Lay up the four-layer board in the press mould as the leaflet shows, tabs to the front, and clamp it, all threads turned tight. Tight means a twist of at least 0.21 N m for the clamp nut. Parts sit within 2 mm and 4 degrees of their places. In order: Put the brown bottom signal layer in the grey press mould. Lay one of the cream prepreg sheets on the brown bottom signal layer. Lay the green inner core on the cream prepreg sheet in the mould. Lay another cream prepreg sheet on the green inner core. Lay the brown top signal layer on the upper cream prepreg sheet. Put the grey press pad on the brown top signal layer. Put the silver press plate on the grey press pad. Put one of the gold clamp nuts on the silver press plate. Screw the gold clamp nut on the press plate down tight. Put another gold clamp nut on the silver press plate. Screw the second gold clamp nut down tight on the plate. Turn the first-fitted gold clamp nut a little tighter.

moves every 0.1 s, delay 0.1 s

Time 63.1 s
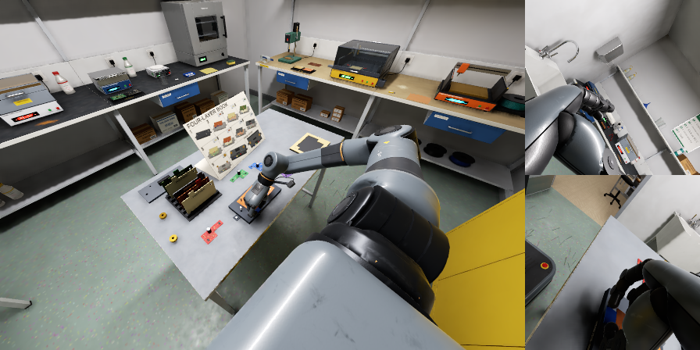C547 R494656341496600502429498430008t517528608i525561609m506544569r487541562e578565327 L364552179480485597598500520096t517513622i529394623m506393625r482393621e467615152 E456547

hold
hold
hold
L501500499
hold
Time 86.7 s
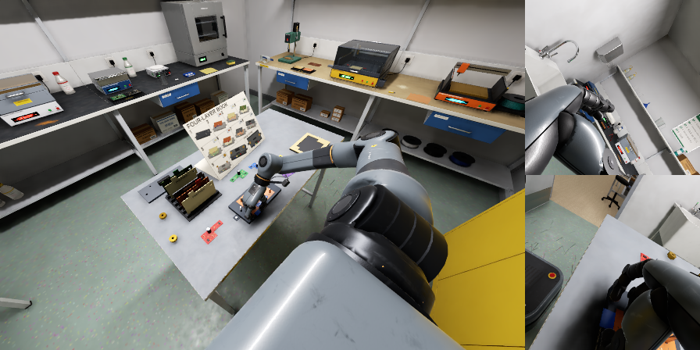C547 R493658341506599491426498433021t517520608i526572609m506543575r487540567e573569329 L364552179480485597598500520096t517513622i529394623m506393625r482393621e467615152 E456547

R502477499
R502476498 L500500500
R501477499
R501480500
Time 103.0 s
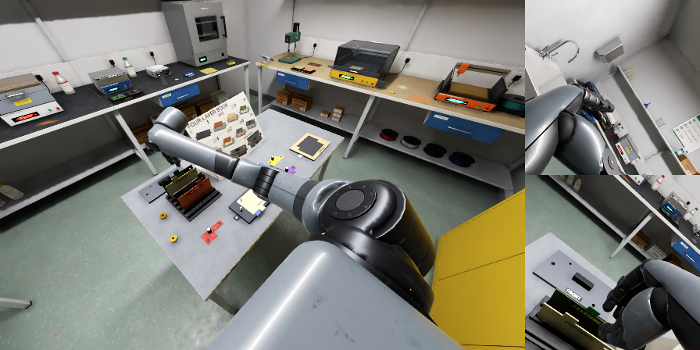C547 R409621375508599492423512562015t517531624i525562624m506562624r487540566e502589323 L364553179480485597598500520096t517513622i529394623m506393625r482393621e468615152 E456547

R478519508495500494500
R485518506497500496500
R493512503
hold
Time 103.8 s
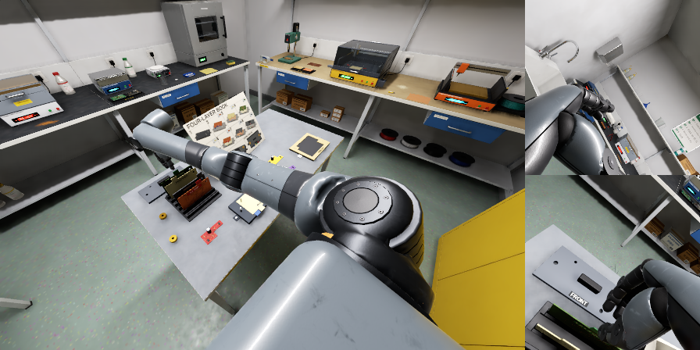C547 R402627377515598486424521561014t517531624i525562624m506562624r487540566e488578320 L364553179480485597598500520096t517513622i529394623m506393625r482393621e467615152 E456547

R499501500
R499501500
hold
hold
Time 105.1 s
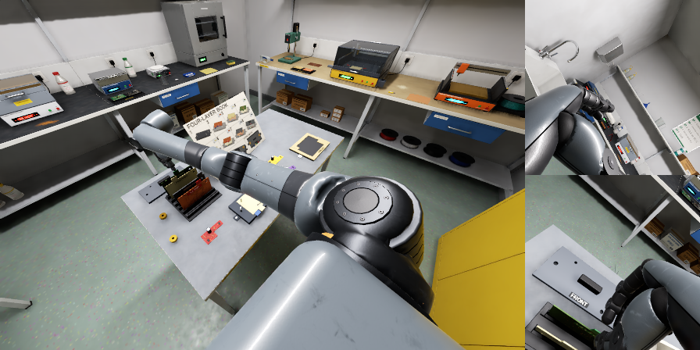C547 R402628377515598486424521561007t516519624i523541613m506544613r487537560e488577319 L364553179480485597598500520096t517513622i529394623m506393625r482393621e467615152 E456547

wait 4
R501499500
hold
hold
hold
R500508501
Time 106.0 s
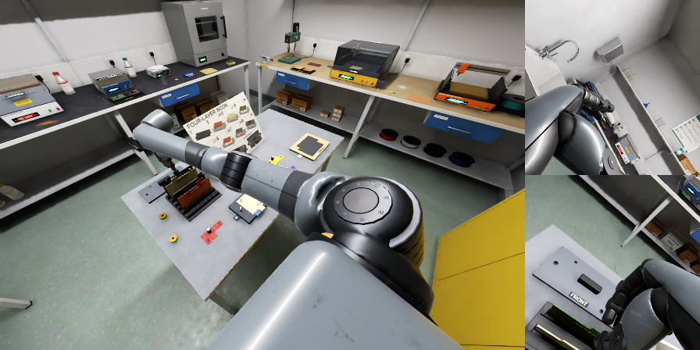C547 R402627377515598486424521561007t516519624i523541613m506544613r487537560e488578320 L364553179480485597598500520096t517513622i529394623m506393625r482393621e467615152 E456547

R501516502
R501519501
R501517500
R502514499
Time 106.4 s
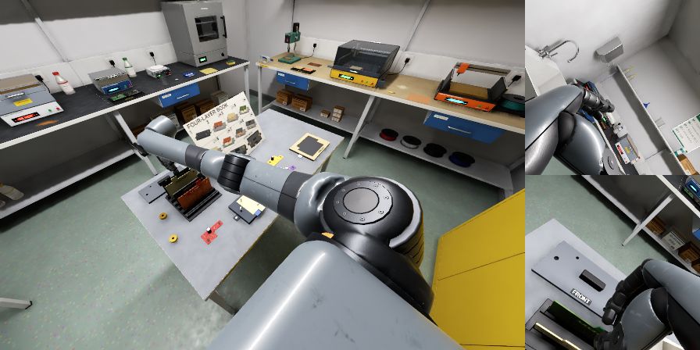C547 R402635377515598486424521561007t517519624i523541613m506544613r487537560e487578318 L364553179480485597598500520096t517513622i529394623m506393625r482393621e467615152 E456547

R504510498
R503505498
hold
R500500500
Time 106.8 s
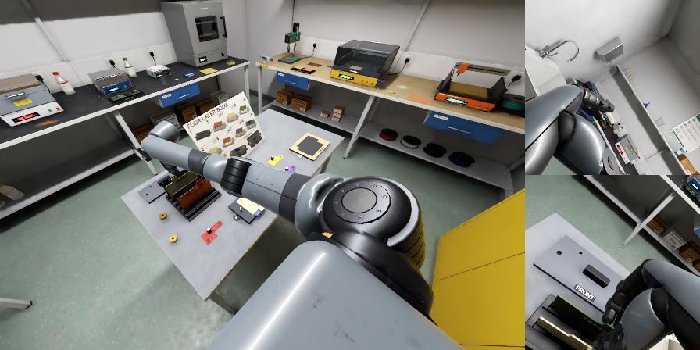C547 R403638377515598486424521561007t517519624i523541613m506544613r487537560e488581318 L364553179480485597598500520096t517513622i529394623m506393625r482393621e467615152 E456547

hold
Rt500514500
Rt501521498
Rt501521497
Rt503523495
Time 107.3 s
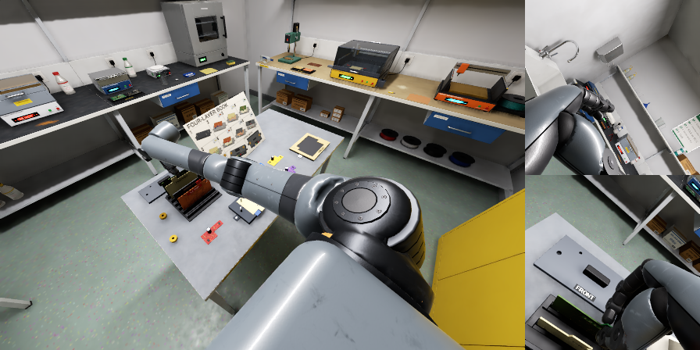C547 R403638377515598486424521561000t516530624i523542614m506544613r487537560e488580318 L364553179480485597598500520096t517513622i529394623m506393625r482393621e467615152 E456547

Rt503525492i500497498
Rt502525492i500494497
Ri499491495m500496498
Rt501523491m500494497
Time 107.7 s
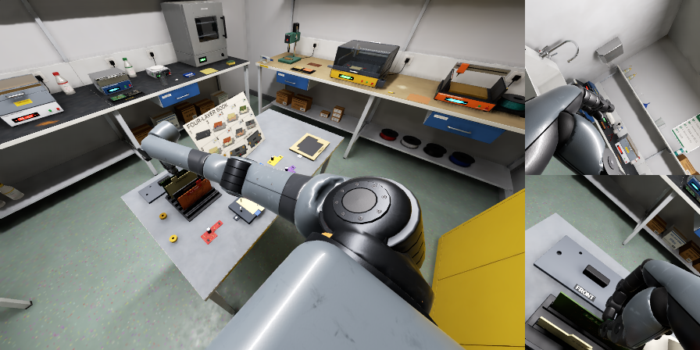C547 R403637377515598486424521561000t516533624i523544615m506546615r487537560e488580318 L364553179480485597598500520096t517513622i529394623m506393625r482393621e467615152 E456547

Rm500492496
hold
hold
R500493501t505523492i500497498m500499499
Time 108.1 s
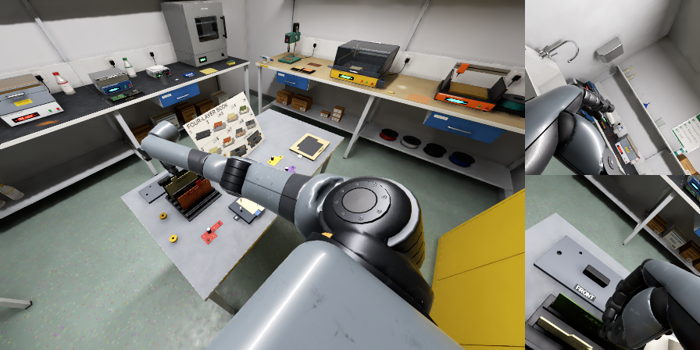C547 R403637377515598486424521561000t516532624i523543615m506545615r487537560e488580318 L364553179480485597598500520096t517513622i529394623m506393625r482393621e467615152 E456547

R500483501i500495497m500498498
R499474500i499493495m500497497
R500467499t503523491i499490492m500495495
R503456500501501502500t502523491i499489491m500493494
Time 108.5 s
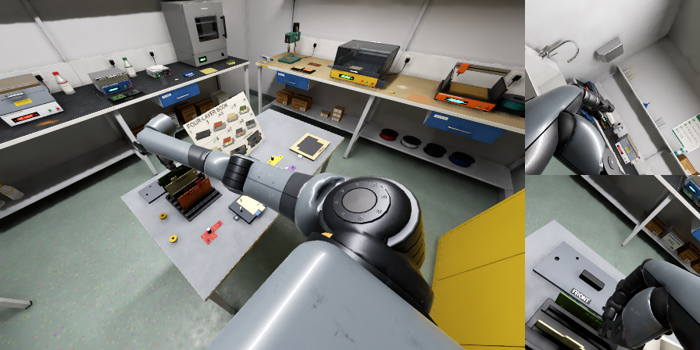C547 R403627377515598486424521561000t517533624i523544615m506546614r487537560e490579320 L364553179480485597598500520096t517513622i529394623m506393625r482393621e467615152 E456547

R507448500503501504500i499489492m500491494
R517455499506500508500
R528465499509500512500
R536472499512500515500
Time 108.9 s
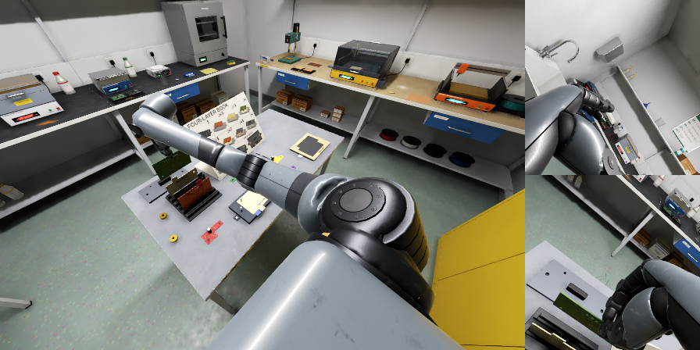C547 R410608377503600496423505563000t516532624i523543614m506545614r487537560e503587324 L364553179480485597598500520096t517513622i529394623m506393625r482393621e468615152 E456547

R543476497514500518500t504523492i500497499m500498500
R550482494516500520500i500494498m500498499e565545483
R556490491517500521500i499492497m500497499
R557499488517500521500t503523491m500495497
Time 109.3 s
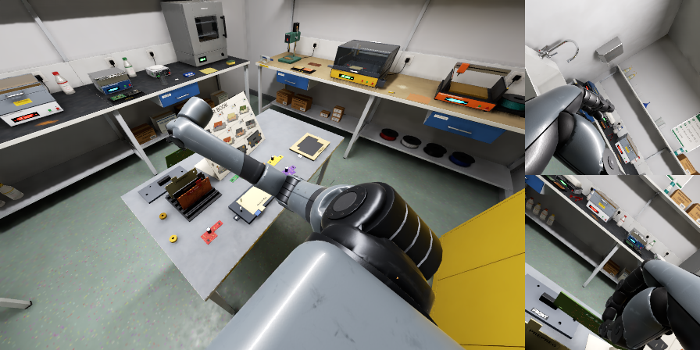C547 R430599376474594520427467560000t517533624i523544616m506546615r487537560e531606318 L364552179481485597598500520096t517513622i529394623m506393625r482393621e467615152 E456547

R560509485517500521500t502523491i499490494m500493496
R561518484517500521500i499489492m500492495
R558527482516500519500
R555533481514500517500
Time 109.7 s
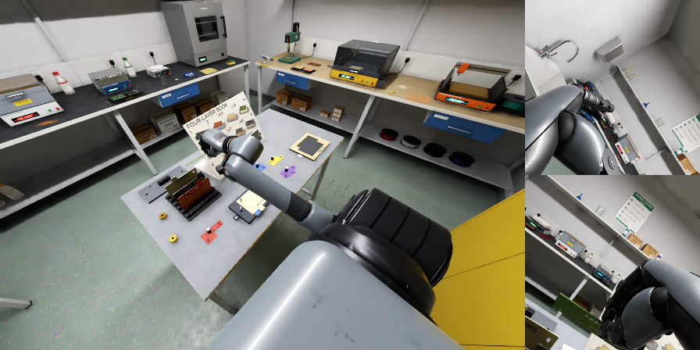C547 R455605370448574542443433548000t516532624i523542615m506544614r487537560e561618289 L364552179481485597598500520096t517513622i529394623m506393625r482393621e467615152 E456547

R552537481513500516500
R550541481513500515500
R548543482512500514500
R547544481511500514500
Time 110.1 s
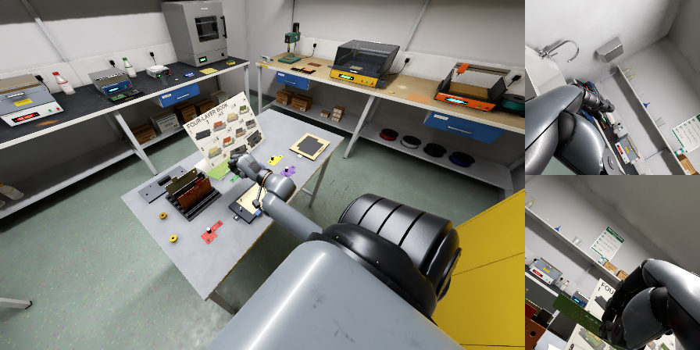C547 R477620362434551555461414533000t516532624i523542615m506544614r487537560e575615262 L364552179480485597598500520096t517513622i529394623m506393625r482393621e467615152 E456547

R547544481510500513500
R546545482510500513500
R543545483510500512500
R535541486508500510500
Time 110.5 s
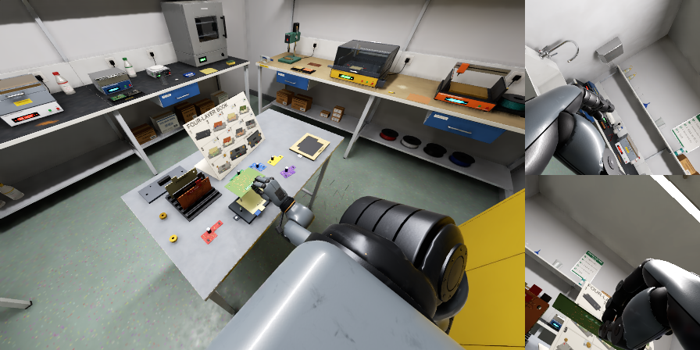C547 R497638355426529561478404518000t516532624i523542615m506544614r487537560e580612255 L364552179480485597598500520096t517513622i529394623m506393625r482393621e467615152 E456547

R523535491505500507500
R512526495503500504500
R505514498
hold
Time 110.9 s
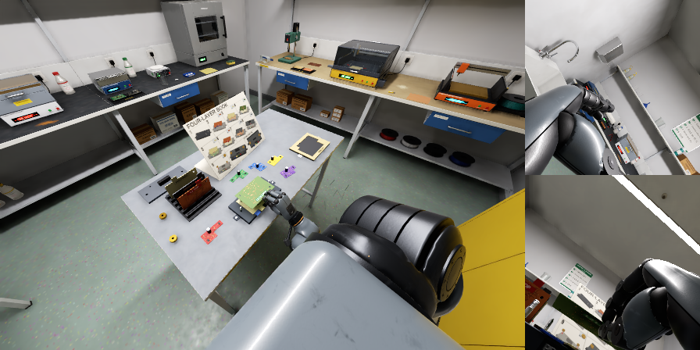C547 R504649352425520563485402513000t516532624i523542615m506544614r487537560e577614258 L364552179480485597598500520096t517513622i529394623m506393625r482393621e467615152 E456547

hold
R500503499499499499500
R500506500499499498500
R500506500
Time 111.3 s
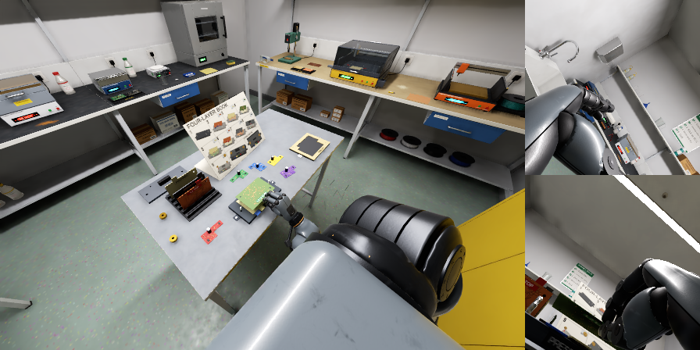C547 R504650352425522562483402514000t516532624i523542615m506544614r487537560e577614259 L364552179480485597598500520096t517513622i529394623m506393625r482393621e467615152 E456547

R500505500500500499500
R499504500
R499503500499500499500
R500503500498500498500
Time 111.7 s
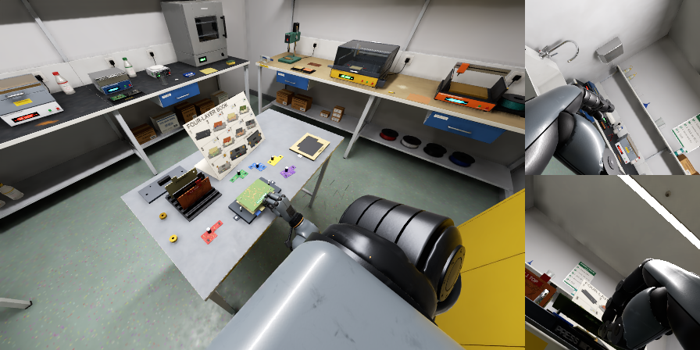C547 R503652352425523562482403514000t516532624i523542615m506544614r487537560e577614259 L364552179480485597598500520096t517513622i529394623m506393625r482393621e467615152 E456547

R500503500498500497500
R500502500498500498500t504524491i500498497m500499498
R500501500498500498500i500496496
R500501500498500497500i500495495
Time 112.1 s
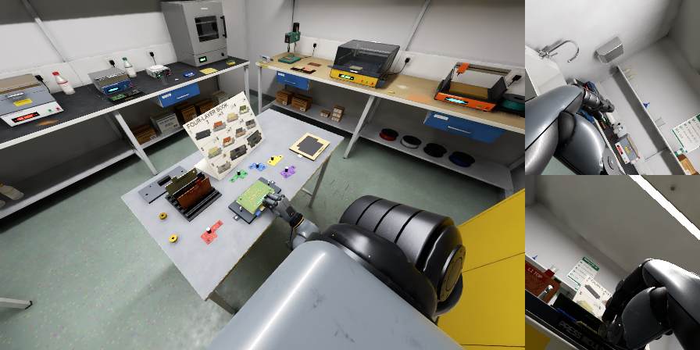C547 R504653352426528561479404517000t516533624i523544615m506546614r487537560e578613258 L364552179480485597598500520096t517513622i529394623m506393625r482393621e467615152 E456547

R500501500498500497500i499491494m500496497
R500501500t503523492i499490494m500494497
Ri499491495m500492496
hold
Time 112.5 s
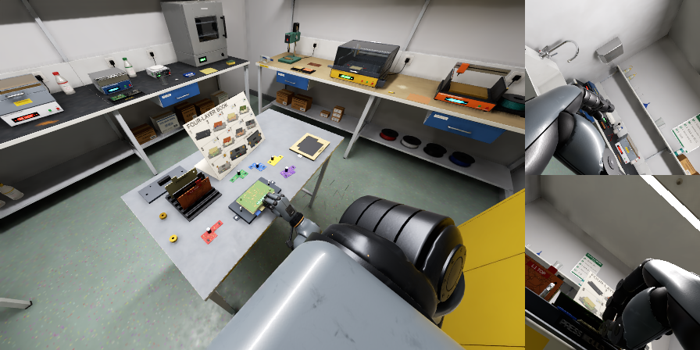C547 R503654352427531561476405519000t516533624i523544615m506546614r487537560e579613258 L364552179480485597598500520096t517513622i529394623m506393625r482393621e467615152 E456547

hold
Rt502512496i500498499m500499499
Rt500501500i500500499m500501500
Rt500499500i500501500
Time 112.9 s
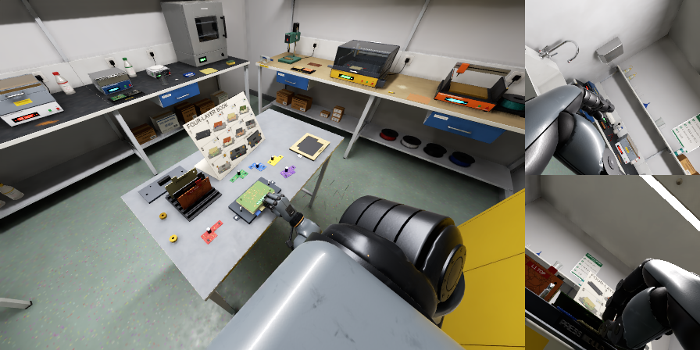C547 R504654352427531561476405519000t516533624i523545615m506546614r487537560e579613258 L364552179480485597598500520096t517513622i529394623m506393625r482393621e467615152 E456547

Rt500498500i500501500m500501500
R504501497
R508501493i500501501m500501501
R511500491t500498500m500501501
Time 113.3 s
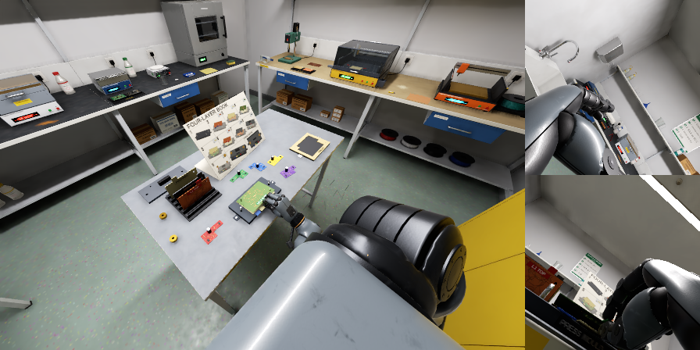C547 R505654351427531561476405519000t516531624i524546616m506547615r487537560e580612257 L364552179480485597598500520096t517513622i529394623m506393625r482393621e467615152 E456547

R511497490499499500500
R502486492496497497500
R488476496492495494500i500498500
R472468503488493492500i500505504m500505504r500501503
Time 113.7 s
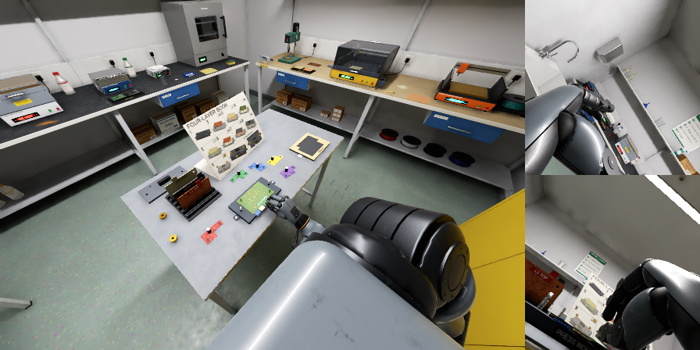C547 R505649348426538555471408524001t516530624i524547616m506548615r487537560e585607254 L364552179480485597598500520096t517513622i529394623m506393625r482393621e467615152 E456547

R459463509486492489500i501509506m500509507r500501504
R452463512485492487500i501512507m500511507r500502506
R450465512485493487500t501501500i501510505m500509505
R448468513486494486500i501507503
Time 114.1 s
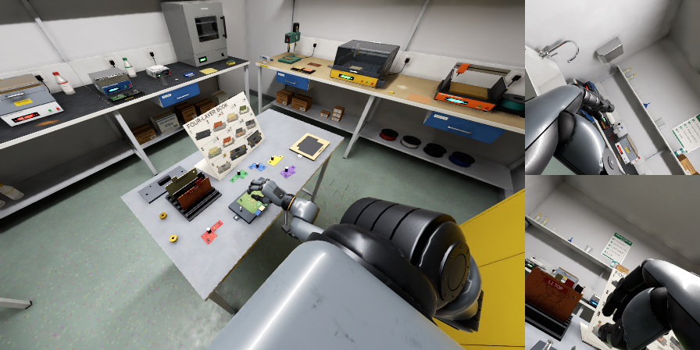C547 R485634351429561535451422539011t516530624i524558624m506559623r487539565e591603265 L364552179480485597598500520096t517513622i529394623m506393625r482393621e467615152 E456547

R446471513486495485500m500503501
R443475513486496483500i500502500m500502501r500501501
R441478514486497482500i500501500e469491581
R441483515488499482500i500501500e456489578
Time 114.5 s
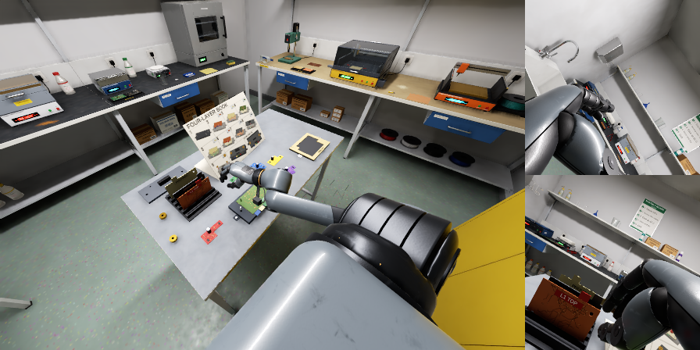C547 R461624356445582514432446550014t517531624i525562624m506562624r487540566e583601297 L364552179480485597598500520096t517513622i529394623m506393625r482393621e467615152 E456547

R441486514489500481500e444485574
R441490515489501479500e432485563
R438493515490501478500
R437497514491502478500
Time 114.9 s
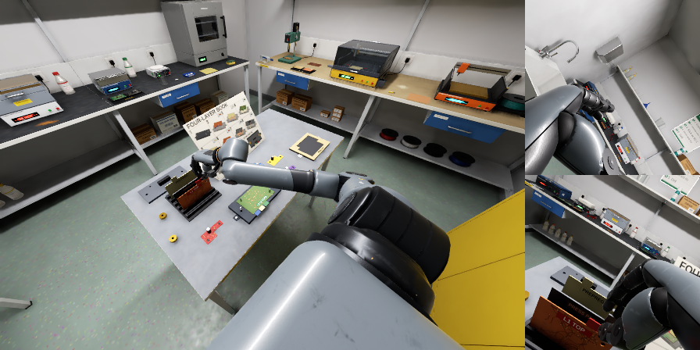C547 R435621361473596499420479556014t517531624i525562625m506562625r487540567e554595325 L364552179480485597598500520096t517513622i529394623m506393625r482393621e467615152 E456547

R436500514492503477500
R440504512494503478500
R445508509495503480500e412468501
R459511507497502485500e432471493
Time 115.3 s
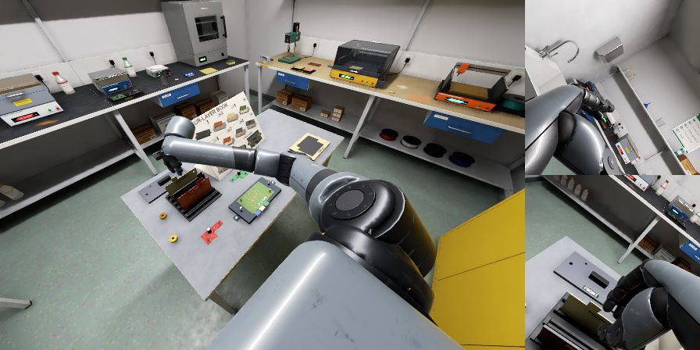C547 R411623365507599487421513560014t517531624i525562625m506562625r487540567e514583332 L364552179480485597598500520096t517513622i529394623m506393625r482393621e468615152 E456547

R474511506499501491500
R488509503500501496500
hold
R500501501
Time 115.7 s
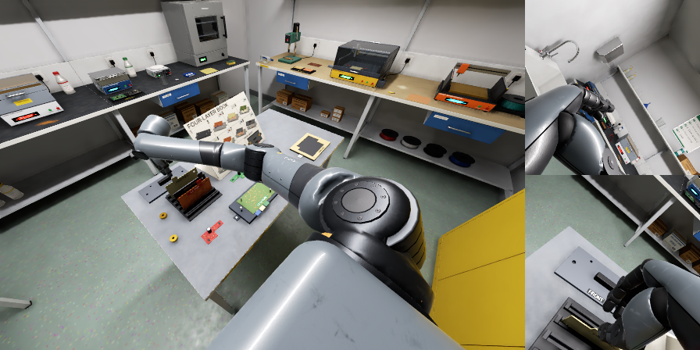C547 R404627367516598486423521561014t517531624i525562625m506562625r487540567e500578328 L364552179480485597598500520096t517513622i529394623m506393625r482393621e467615152 E456547

hold
hold
hold
Rt500488500i499489497m500488495r500498494
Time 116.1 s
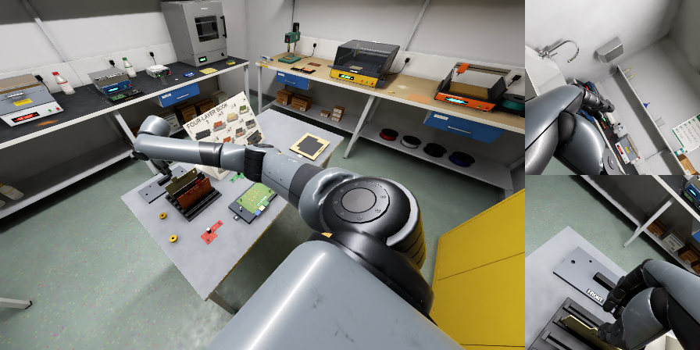C547 R404627367515598486423521561014t517531624i525562625m506562625r487540567e501578328 L364552179480485597598500520096t517513622i529394623m506393625r482393621e467615152 E456547

Ri499486495m500487494
Ri499486495m500487493
Ri499490495m500491493r500499497
Ri500493496m500494495r500499498
